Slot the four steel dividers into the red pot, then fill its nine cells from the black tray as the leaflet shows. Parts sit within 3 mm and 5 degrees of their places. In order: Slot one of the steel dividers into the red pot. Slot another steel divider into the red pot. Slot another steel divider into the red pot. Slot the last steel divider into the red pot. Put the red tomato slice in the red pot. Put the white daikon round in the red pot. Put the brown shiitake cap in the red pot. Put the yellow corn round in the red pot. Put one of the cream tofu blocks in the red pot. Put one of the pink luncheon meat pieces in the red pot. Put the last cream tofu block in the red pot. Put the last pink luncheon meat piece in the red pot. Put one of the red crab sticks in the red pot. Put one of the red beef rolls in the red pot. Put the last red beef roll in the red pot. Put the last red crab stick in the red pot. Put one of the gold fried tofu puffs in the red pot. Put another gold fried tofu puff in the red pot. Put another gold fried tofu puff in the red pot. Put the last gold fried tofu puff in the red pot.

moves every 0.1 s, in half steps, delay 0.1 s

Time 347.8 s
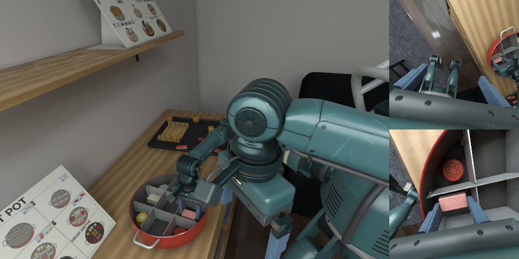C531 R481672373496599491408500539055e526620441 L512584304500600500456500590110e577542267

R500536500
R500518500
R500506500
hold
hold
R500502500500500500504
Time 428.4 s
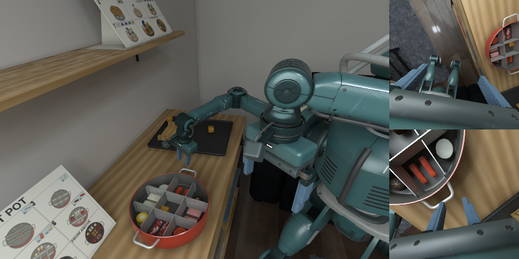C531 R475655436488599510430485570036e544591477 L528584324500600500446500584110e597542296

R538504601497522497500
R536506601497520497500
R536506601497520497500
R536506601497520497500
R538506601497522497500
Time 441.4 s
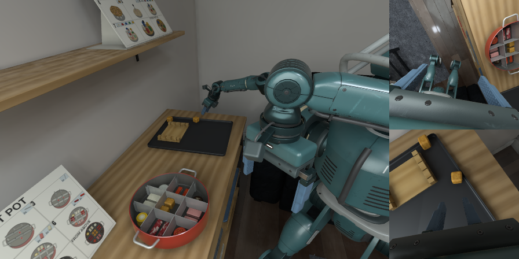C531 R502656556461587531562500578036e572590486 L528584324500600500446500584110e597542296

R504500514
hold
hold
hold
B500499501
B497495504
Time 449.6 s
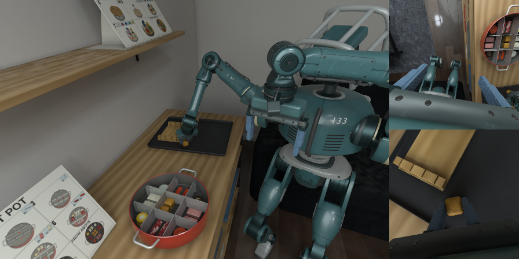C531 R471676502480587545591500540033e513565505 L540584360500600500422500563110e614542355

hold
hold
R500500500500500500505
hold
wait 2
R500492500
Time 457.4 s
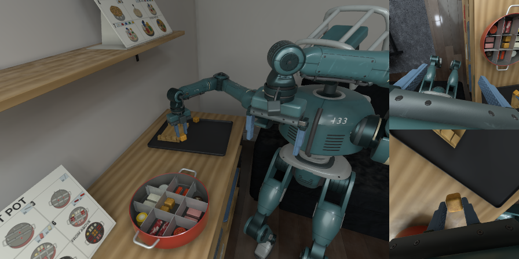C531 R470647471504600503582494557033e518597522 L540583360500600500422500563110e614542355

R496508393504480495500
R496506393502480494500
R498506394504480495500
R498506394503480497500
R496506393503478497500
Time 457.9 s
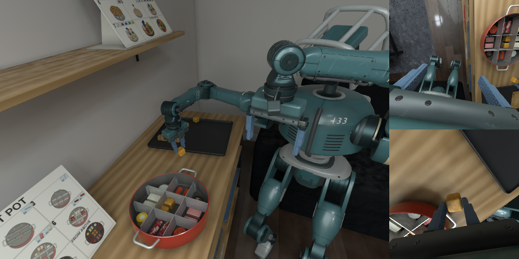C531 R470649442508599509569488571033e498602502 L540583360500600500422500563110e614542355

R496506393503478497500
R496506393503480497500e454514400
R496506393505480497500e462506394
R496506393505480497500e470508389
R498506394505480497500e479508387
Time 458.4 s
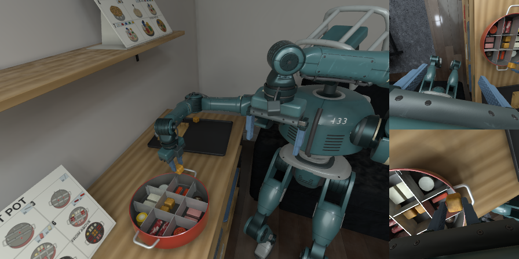C531 R469651413509599515553483583033e486606473 L540583360500600500422500563110e614543355

R498506400503480497500e488496392
R497506408503482497500e495480401
R497504427503486499500e501476422
R498502451502490501500e503486446
R498500476
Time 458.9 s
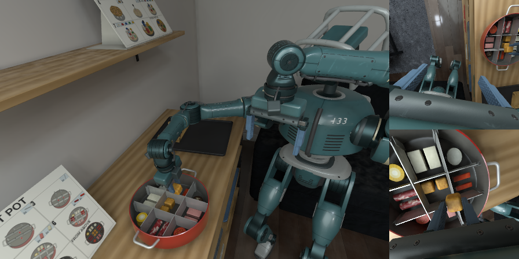C531 R468652389509598520539478589033e485603449 L540583360500600500422500563110e614542355

hold
hold
hold
R498520499
R498538499
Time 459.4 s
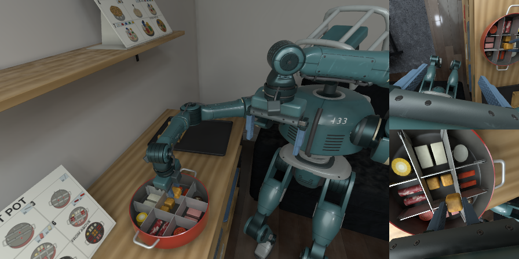C531 R468652387508598520538478590033e485604448 L540583360500600500422500563110e614542355

R498550499
R500554500
R500556500
R500552500
R499544502
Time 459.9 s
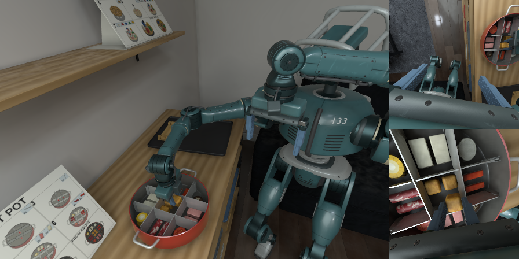C531 R467666387508598520538478590033e486609448 L540583360500600500422500563110e614542355

R501532503
R501516503
hold
R500500500
hold
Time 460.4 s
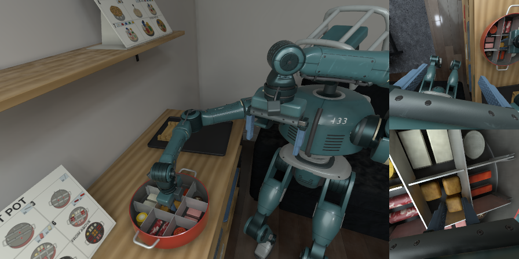C531 R468672388508598520538478590033e486611448 L540583360500600500422500563110e614542355

R500500500500500500503
hold
R500496500
R500476500
R500452500
R501438504
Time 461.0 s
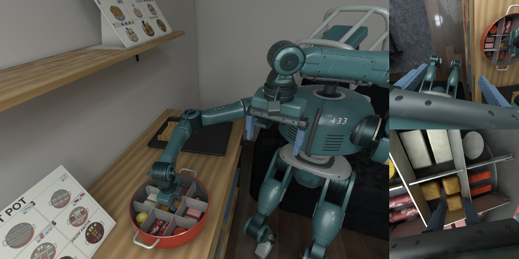C531 R468668388508598520538478590036e486609449 L540583360500600500422500563110e614542355

R502438511
R503448528498502499500
R506458551497504501500
R508470577497506501500
R510482594497506501500
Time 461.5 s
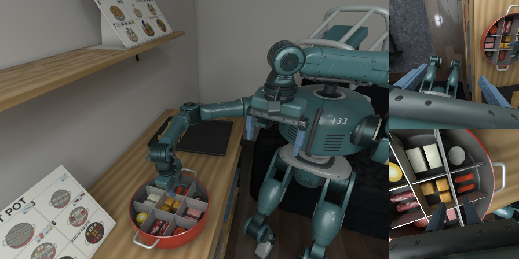C531 R469654396508598518540480589036e485605461 L540583360500600500422500563110e614543355

R511492605497506501500
R512500608497506501500
R511504605498506499500
R511506605498508499500
R511506605497508501500
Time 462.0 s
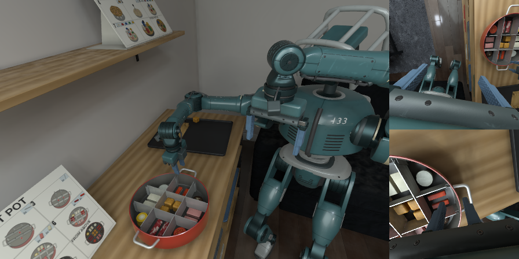C531 R471653424508599515546483587036e492604490 L540583360500600500422500563110e614543355

R512506608497506501500
R511504605497506501500
R511504605497506501500
R512506608499506502500e572496579
R511506605497508501500e577500572
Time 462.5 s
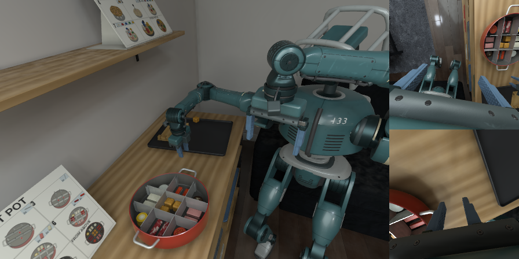C531 R474655453507599512551486585036e510601515 L540583360500600500422500563110e614543355

R511504605497508501500e580496563
R511504605497506501500e581492555
R511506605497506501500e583498549
R511506605497506501500e580496540
R511506605497508503500e578498533
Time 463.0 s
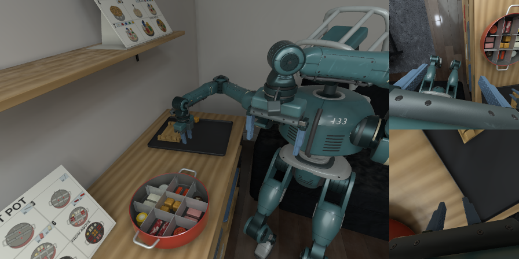C531 R477656482506599509557490582036e532600529 L540583360500600500422500563110e614543355

R511504605499508504500e575502527
R511504605499506504500e571502522
R512506608497506501500e563500515 Le499502502
R511506605497506501500e553502512
R511504605497508503500e548502508 Le499504502
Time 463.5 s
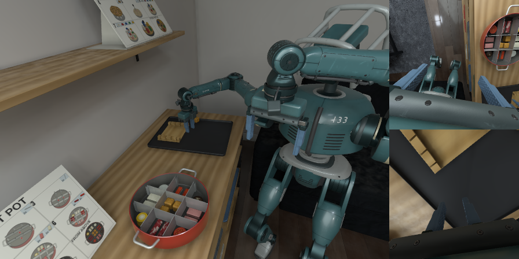C531 R480658511504600506562493578036e550601535 L540584360500600500422500563110e614542355

R511504605499508504500e540500505
R511506605499506502500e528508503
R509504604497506503500
R512506608497508503500
R510506607499506504500
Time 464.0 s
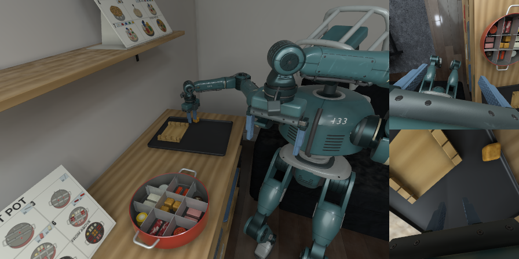C531 R483659539502600503567497574036e558602535 L540583360500600500422500563110e614543355

R511504605499506502500
R509504598499506502500e492508499
R509504592499506504500e484512499
R506504570
R504502546499504502500
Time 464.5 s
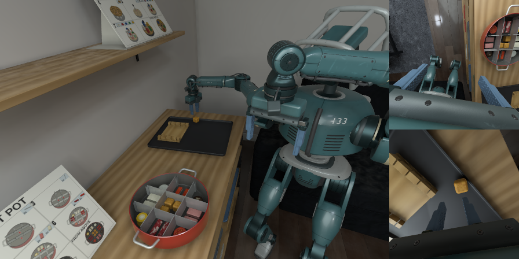C531 R486660566500600500572500570036e555603535 L540583360500600500422500563110e614543355

R499502521
hold
R500500500
hold
hold
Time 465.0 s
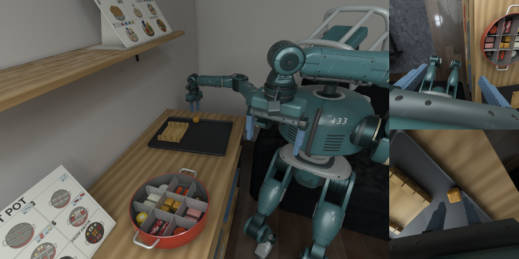C531 R486661570499600500572500569036e554603535 L540583360500600500422500563110e614543355

hold
R498516499502496501510
R499532497502494501500
R501542498500494500500
R501544498500494500500
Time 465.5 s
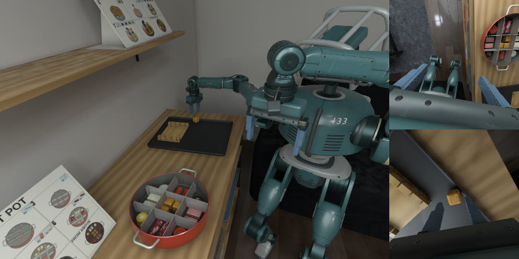C531 R486666570499600501570500571046e554606535 L540583360500600500422500563110e614543355

R499538497
R499530497500498500500
R500516500
hold
hold
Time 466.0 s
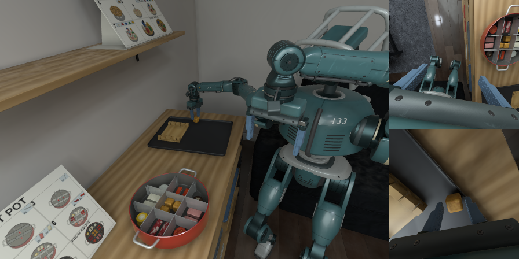C531 R486673570499600501569500573046e553609535 L540583360500600500422500563110e614543355

R500500500500500500497
hold
R500500500500500500497
hold
R500500500500500500497
hold
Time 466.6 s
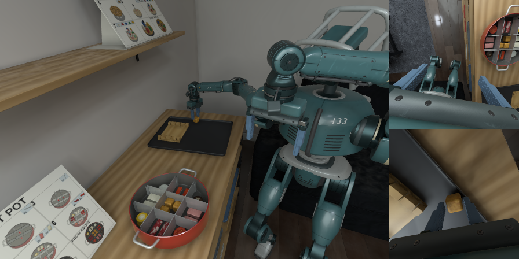C531 R486673570499600501568500573037e553609535 L540583360500600500422500563110e614543355

R500500500500500500497
hold
R500500500500500500497
hold
R502496501
R500474500
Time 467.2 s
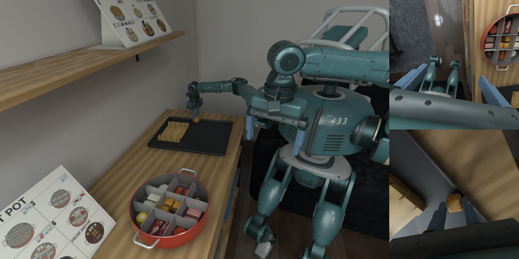C531 R486673570499600501568500573034e553608535 L540583360500600500422500563110e614543355

R500448500e501482503
R499426496e506474502
R498416487
R496422469500498500500
R494436449498496499500
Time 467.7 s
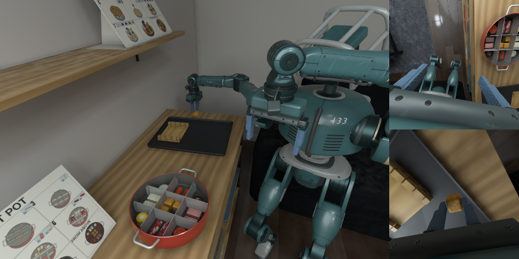C531 R486656568499600501568500573033e555600535 L540583360500600500422500563110e614542355

R491454425497496501500
R489468408497496501500e516494501
R486482396497494501500
R486496392497494503500
R486502390495494503500
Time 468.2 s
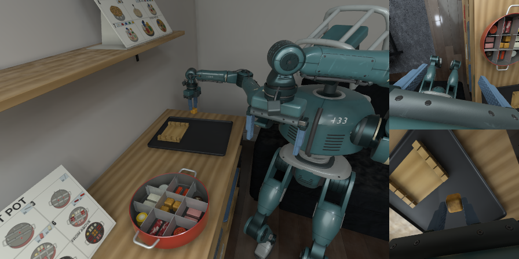C531 R483646545498600500565502576033e559598535 L540583360500600500422500563110e614542355

R486504390496494501500e487510500
R486506390497494501500
R486504390497494501500
R486504390496494501500
R485504389495494503500e460504495
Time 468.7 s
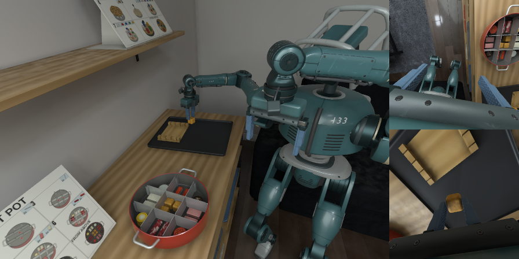C531 R480647515496600497561505579033e554598535 L540583360500600500422500563110e614542355

R486504390495494503500e452508492
R486504390497494501500e444506490
R486504390497494501500e436500485
R486504390497494501500e431506481
R485502389495494503500
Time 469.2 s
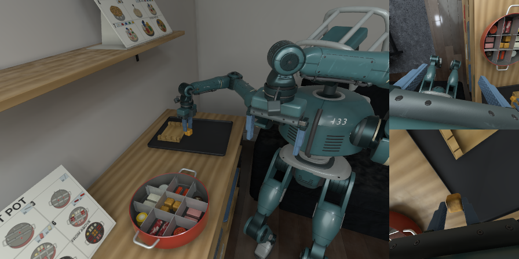C531 R476648485495600494556508582033e538599532 L540583360500600500422500563110e614543355

R486504390495494503500
R486506390497494501500
R486504390497494501500
R486504392497494503500
R486504392497494503500
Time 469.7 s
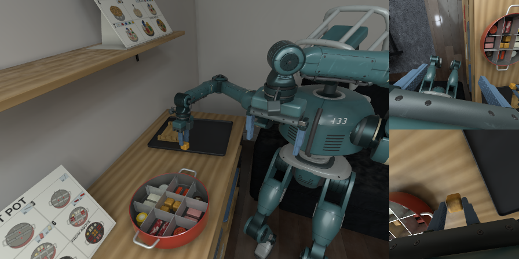C531 R473649455494599491551511585033e517599521 L540583360500600500422500563110e614542355

R486504390496494501500
R486504390496494501500
R486502390497494503500
R487502388497494503500
R486504390497494501500
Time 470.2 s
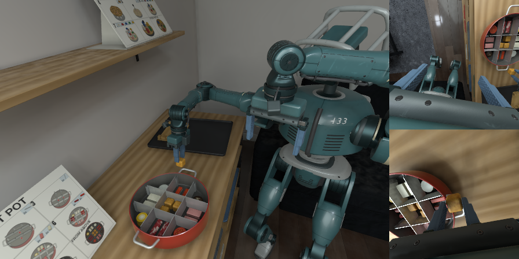C531 R470650425493599488546514588033e497603500 L540583360500600500422500563110e614542355

R486504392496494501500e452508412
R486504390495494503500e459504410
R488504392497494503500e466504406
R487504394497494503500
R488502403496494501500
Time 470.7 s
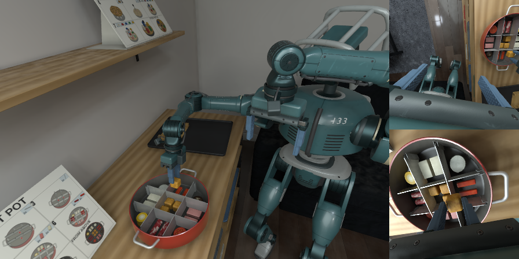C531 R466651395492599485541517590033e487605475 L540583360500600500422500563110e614543355

R491502425496496501500
R493502451
R496500475499498502500
hold
hold
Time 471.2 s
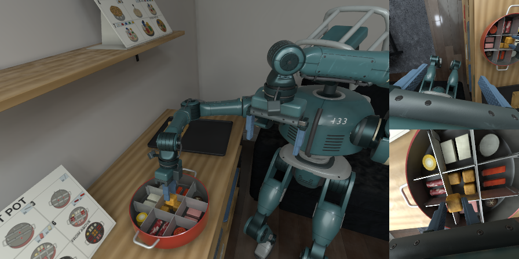C531 R464652380492598483538519591033e485606463 L540583360500600500422500563110e614543355

hold
hold
R501518503
R501536504
R501548503
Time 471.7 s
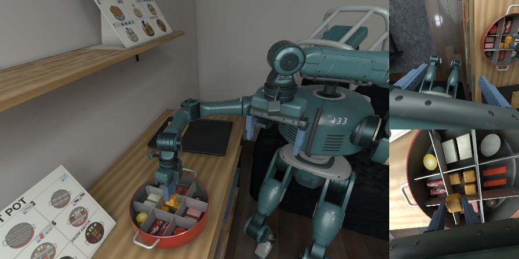C531 R465654381492598483538519591033e485607464 L540583360500600500422500563110e614543355

R500550500
R500550500
R500548500
R500542500
R499530497
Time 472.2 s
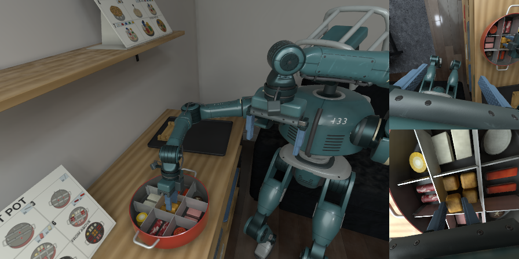C531 R465667381492598482538519591033e486611464 L540583360500600500422500563110e614543355

R499514497
hold
hold
R500500500500500500503
R500500500
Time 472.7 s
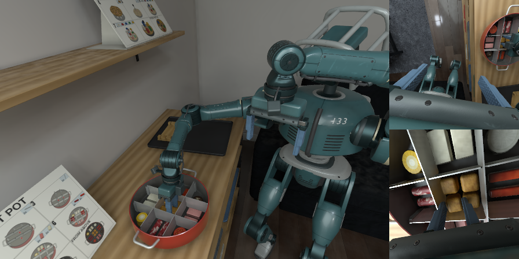C531 R465670380492598482538519591036e486612464 L540583360500600500422500563110e614543355

R500490500
R500474500
R500452500
R499436502505500497500
R501434503512500496500e497472478
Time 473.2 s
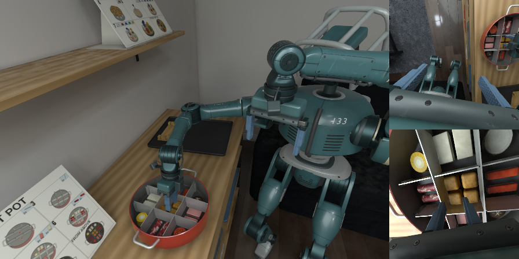C531 R464661381493598484538518591036e485609464 L540583360500600500422500563110e614543355

R504446501518500491500e497470465
R503462503520500492500
R501478503517500493500
R502488501512500496500
hold
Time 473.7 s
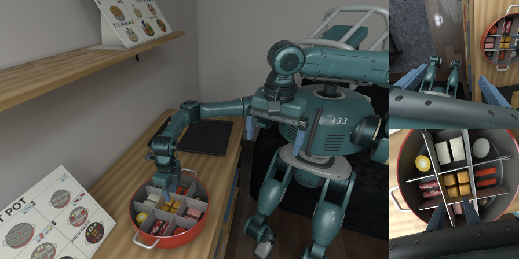C531 R465651381499600499539502592036e485604455 L540583360500600500422500563110e614542355

hold
hold
R495514515501500498477
R488528530
R482538540
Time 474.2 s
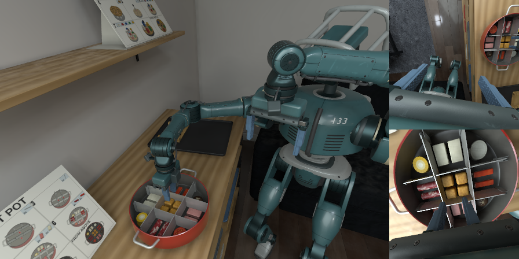C531 R464654384500600500539501592025e485605457 L540583360500600500422500563110e614542355

R482540542
R483538537
R488538530
R494540519
R497544508
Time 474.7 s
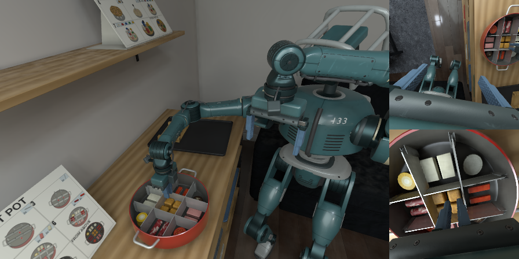C531 R460665393500600499539501592013e485608465 L540583360500600500422500563110e614542355

R500540500
R500534500
R498518499
R500508500
R498504499
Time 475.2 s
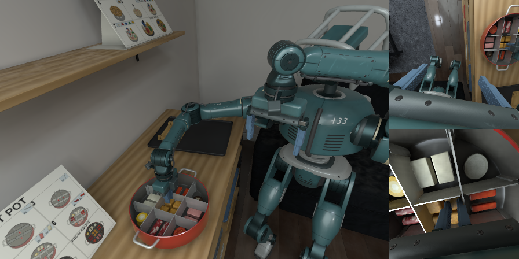C531 R460672393499600499539501592013e486611465 L540583360500600500422500563110e614542355

hold
R497504497
hold
R496504499
R496504499
hold
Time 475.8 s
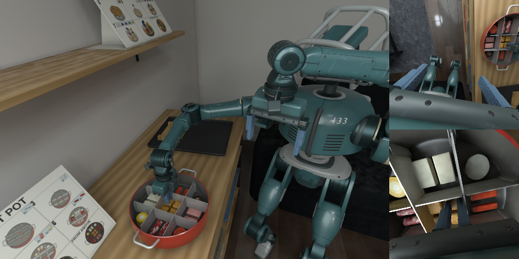C531 R459672393500600499539501592013e486611464 L540583360500600500422500563110e614542355

R498500499
R499490497
R502478494
R508478482
R513488468
R518496458
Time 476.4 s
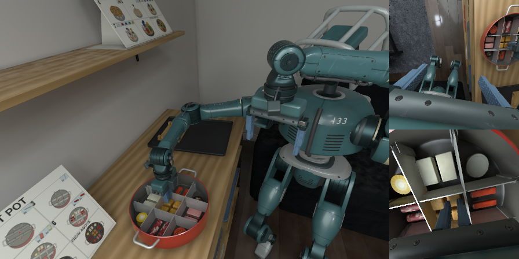C531 R460668390500600499539501592013e485610461 L540583360500600500422500563110e614542355

R520500454
R518504460
R515508467
R508518482
R502522494
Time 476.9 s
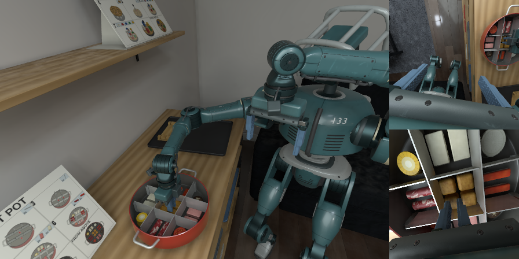C531 R465669380500600499538501592013e485611453 L540583360500600500422500563110e614542355

R500516500
hold
hold
R501504498
hold
R499504497
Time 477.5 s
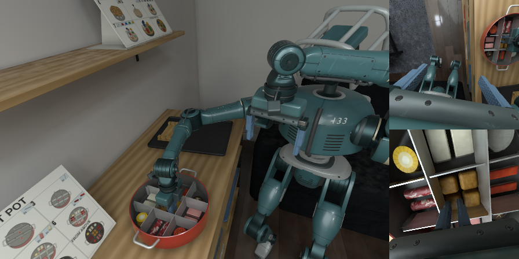C531 R465672379499600499539501592013e486612452 L540583360500600500422500563110e614542355

R499504497
hold
R501504498
R501500498
R501480498
R500456500
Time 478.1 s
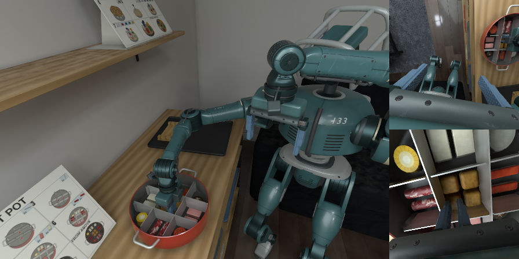C531 R465670379500600499539501592013e486611452 L540583360500600500422500563110e614542355

R499430504
R500418506
R502428511
R504448514
R501474511
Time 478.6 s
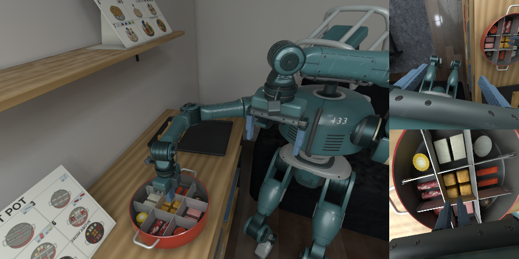C531 R465652381499600499539501592013e485605454 L540583360500600500422500563110e614542355

R499492502
hold
hold
R516486514500500500540
R535470527500500500540
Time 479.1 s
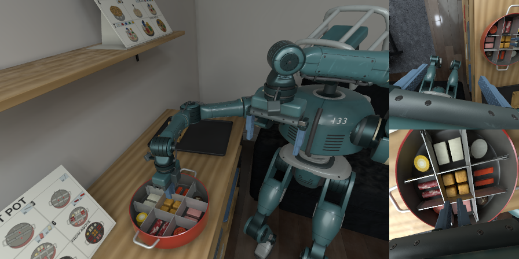C531 R466650382500600499539501592016e485604456 L540583360500600500422500563110e614542355

R552454541500500500540e500480549 Le499500502
R564446549500500500540
R567442552500500500540
R563446551500500500540
R550458540501500498540
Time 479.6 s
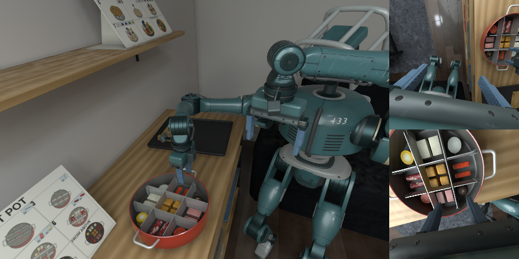C531 R482636395498600499539502592061e486600469 L540583360500600500422500563110e614542355

R533472526501500498540
R517486512501500498540
R505496504
hold
R500500500
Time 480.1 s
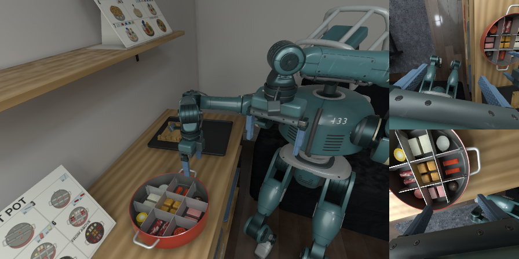C531 R487633399499600499539501592106e486599472 L540583360500600500422500563110e614542355

hold
hold
hold
hold
hold
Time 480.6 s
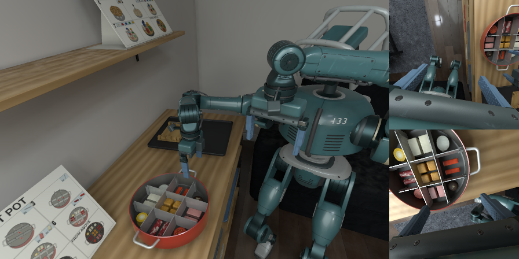C531 R487633399499600499539501592110e486599472 L540583360500600500422500563110e614542355

hold
hold
hold
hold
hold
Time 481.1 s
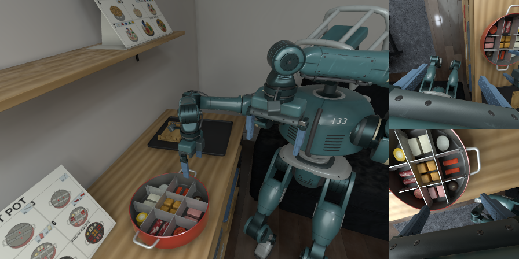C531 R487633399499600499539501592110e486599472 L540583360500600500422500563110e614542355

done
